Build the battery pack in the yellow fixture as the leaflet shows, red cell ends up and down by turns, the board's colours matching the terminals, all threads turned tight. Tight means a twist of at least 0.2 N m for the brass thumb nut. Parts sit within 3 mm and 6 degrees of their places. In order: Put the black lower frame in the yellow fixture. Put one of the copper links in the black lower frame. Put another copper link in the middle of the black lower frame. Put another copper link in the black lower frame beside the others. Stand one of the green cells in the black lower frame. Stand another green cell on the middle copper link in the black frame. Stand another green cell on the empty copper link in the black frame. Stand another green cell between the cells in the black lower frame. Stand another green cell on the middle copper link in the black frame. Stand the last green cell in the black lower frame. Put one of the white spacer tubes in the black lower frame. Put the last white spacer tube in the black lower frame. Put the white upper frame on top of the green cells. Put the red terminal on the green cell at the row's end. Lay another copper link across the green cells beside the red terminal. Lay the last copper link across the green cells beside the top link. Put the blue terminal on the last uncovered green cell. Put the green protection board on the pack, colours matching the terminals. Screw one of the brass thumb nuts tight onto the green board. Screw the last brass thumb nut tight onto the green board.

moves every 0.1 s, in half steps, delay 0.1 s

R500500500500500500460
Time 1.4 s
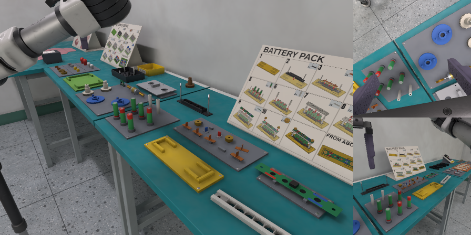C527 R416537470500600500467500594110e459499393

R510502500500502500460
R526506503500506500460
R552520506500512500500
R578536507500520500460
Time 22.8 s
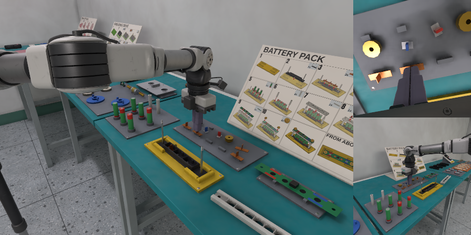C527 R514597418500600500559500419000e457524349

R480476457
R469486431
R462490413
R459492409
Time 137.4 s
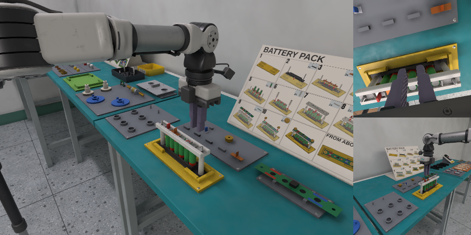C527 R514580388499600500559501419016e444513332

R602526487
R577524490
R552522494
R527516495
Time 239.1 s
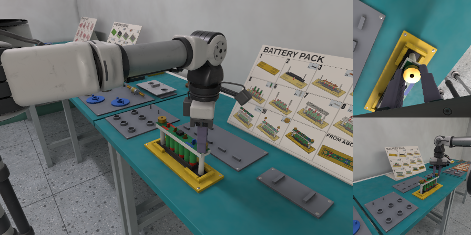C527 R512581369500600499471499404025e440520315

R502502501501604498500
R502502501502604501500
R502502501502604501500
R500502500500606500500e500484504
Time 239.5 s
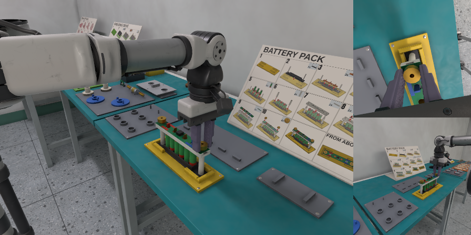C527 R512581369500600499412499452025e440516315

R500502500500606500510
R500502500500604500507
R500502500500596500500
R500500500500562500500
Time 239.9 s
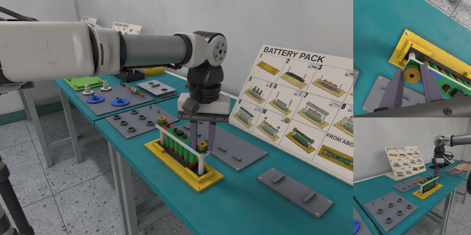C527 R512582369500600500404500529034e440512316

R500500500500518500500
R500500500500462500500e500514496
R500500500500418500500
R500500500500400500500
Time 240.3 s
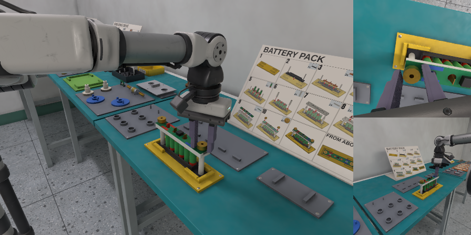C527 R512582369500600500410500543032e440511317

R501498498500396500500
R501500498500396500500
R500500500500396500500
R500500500500396500500
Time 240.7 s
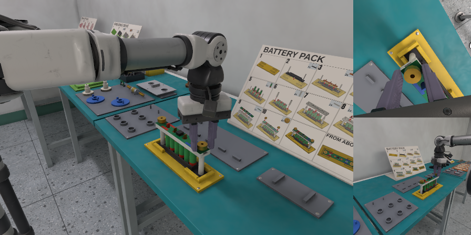C527 R512582369500600500405500468032e440516315

R500500500500396500500
R500500500500396500500
R500500500500394500500
R500500500500394500500
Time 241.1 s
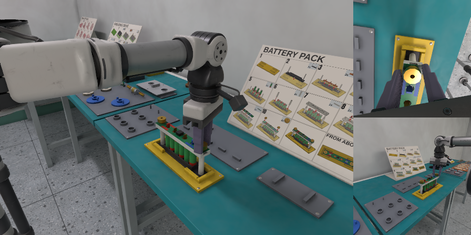C527 R512581369500600500456500410032e440519315

R500500500500396500500
R500500500500396500500e500522496
R500500500500396500500
R500500500500396500500
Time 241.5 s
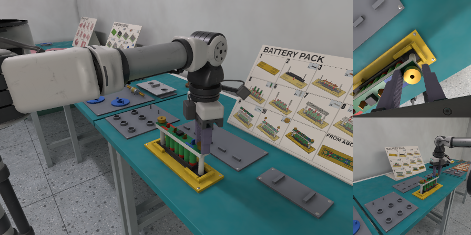C527 R512581369500600500532500405032e440523314

R500500500500396500500
R500500500500396500500
R500500500500396500483
R500500500500396500500
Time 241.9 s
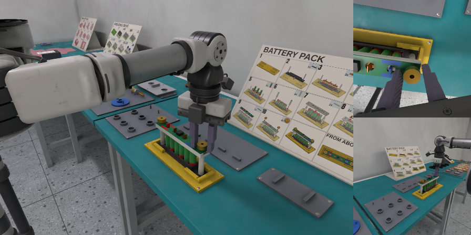C527 R512581369500600500590500456032e441526314

R500500500500402500500
R500500500500438500500
hold
hold
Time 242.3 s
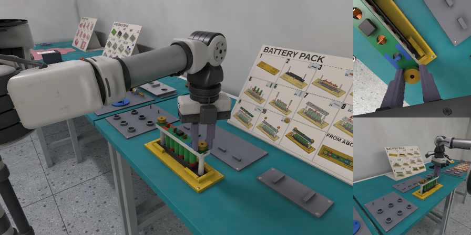C527 R512581369500600500598500519024e441528314

hold
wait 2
R500500500500544500500
R500500500500586500500
R500500500500602500500
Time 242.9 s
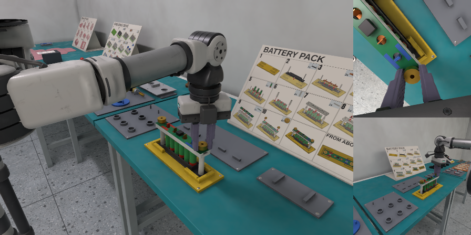C527 R512581369500600500600500508023e441527314

R500500500500604500500e500496500
R500500500500604500500
R500500500500604500500
R500500500500604500500
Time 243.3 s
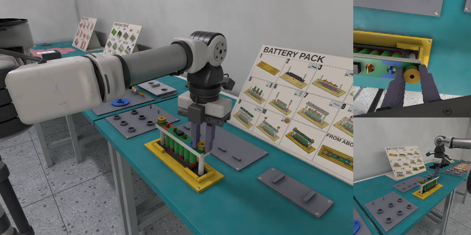C527 R512581369500600500577500436023e441525314

R500500500500600500500
R500500500500576500500
R502500501500550500500
R500500500500500500500
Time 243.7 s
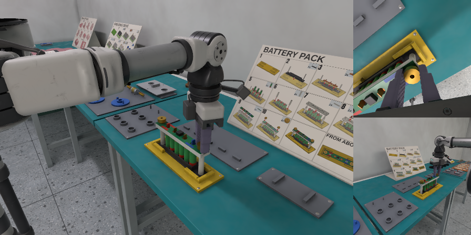C527 R512581368500600500520500402023e440523314

hold
hold
hold
hold
R500500500500500500500
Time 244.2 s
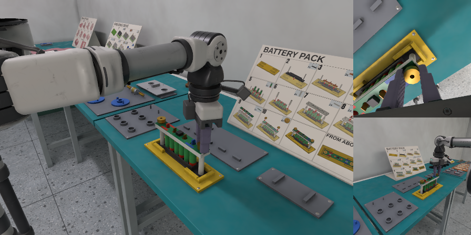C527 R512581368500600500519500402023e440523314

R500500500500512500500
R500502500500526500500
R500502500500530500500
R500502500500530500500
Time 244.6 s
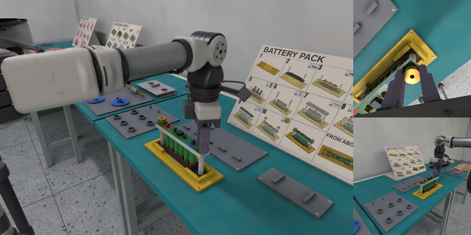C527 R512581368500600500508500400023e440522314

R500502500500524500500
R500502500500516500500
R500502500500512500500
R502502501500512500500
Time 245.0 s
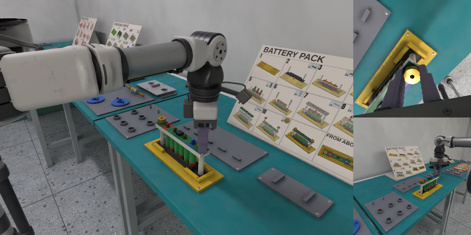C527 R512581368500600500494500400023e440521314

R502502501500512500500
R500502500500512500500
R500502500500512500500
R500502500500512500500
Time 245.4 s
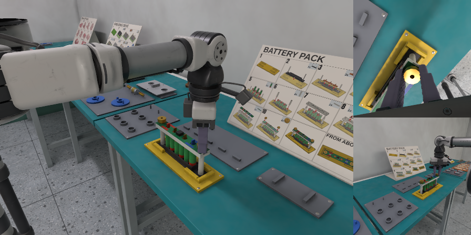C527 R512581368500600500488500401024e440521314

R501502503500512500500
R501502503500512500500
R502502501500512500500
R500502500500512500500
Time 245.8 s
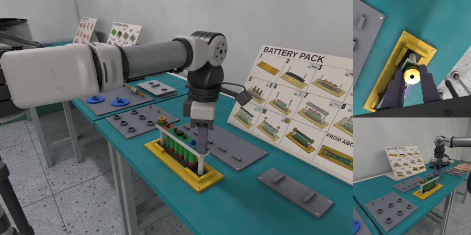C527 R512581368499600500481499402024e440521314

R500502500501512498500
R499502502501514498500
R501502503500514500500
R501502503500512500500
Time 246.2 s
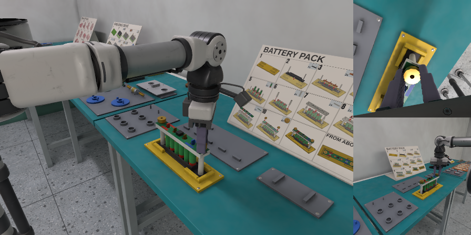C527 R512581368500600500474500404024e440520314

R501502503500512500500
R499502502502512501500
R499502502502512501500
R501502503500514500500
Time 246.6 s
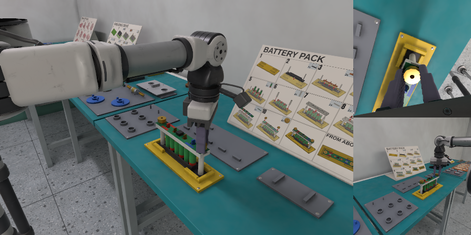C527 R512581368499600500468500405024e440520314

R501502503500514500500
R501502503500514500500
R499502502501512498500
R499502502501512498500
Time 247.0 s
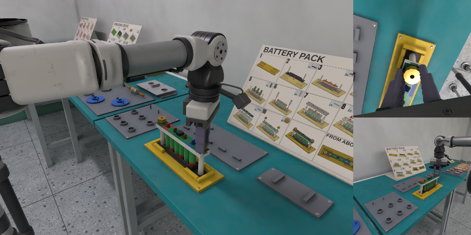C527 R512581368499600499461499408024e440519315

R500500500499498502500
R502500501499494502500
hold
hold
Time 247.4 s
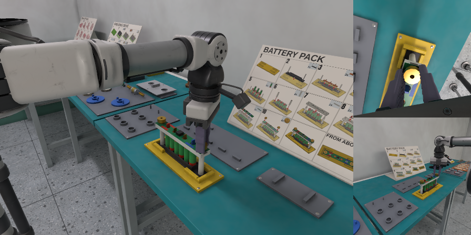C527 R512581368499600499461499408024e440519315

hold
R500500500500498500512
hold
R500500500500500500500
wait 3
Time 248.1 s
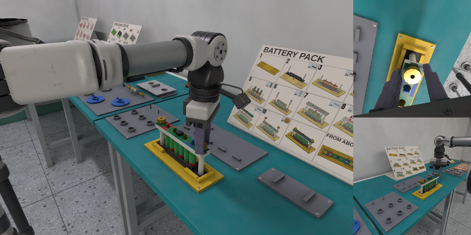C527 R512581368499600499461499408036e440519315

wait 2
R500482500
R499462502500500500525
R501440507
R504422513
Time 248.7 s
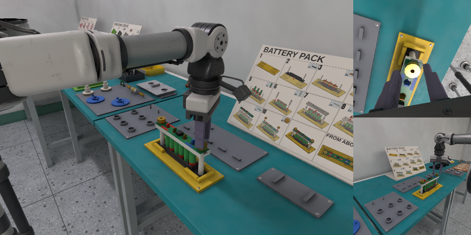C527 R512576369499600499461499408036e440517315

R507410526
R508406536
R508414536
R507428531
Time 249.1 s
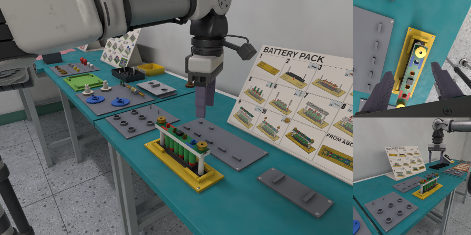C527 R514556375500600499461499408061e442508319

R506448523
R504468518
hold
R501502503501500498500
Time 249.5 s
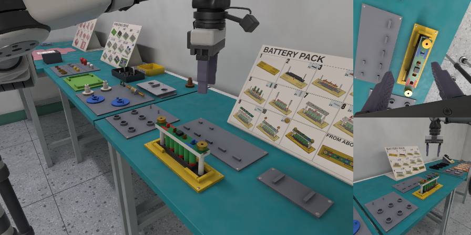C527 R515546379499600499461499408061e445502324

hold
hold
hold
hold
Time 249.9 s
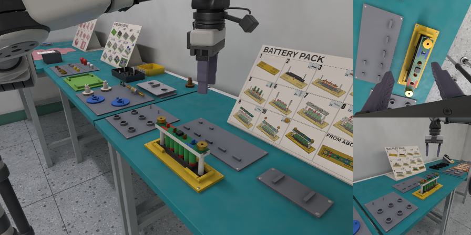C527 R515547379500600500461500408061e445502324

hold
hold
hold
hold
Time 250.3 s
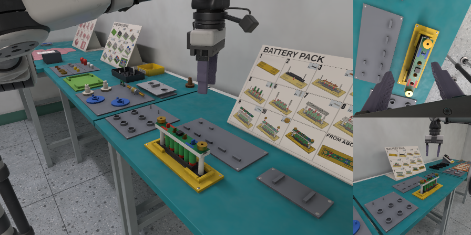C527 R515547379500600500461500408061e445502324

hold
hold
hold
hold
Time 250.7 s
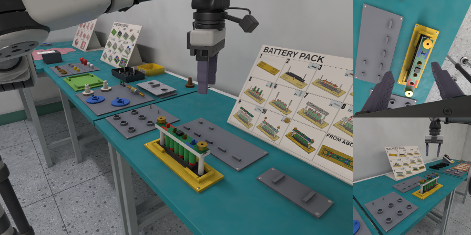C527 R515547379500600500461500408061e445502324

done
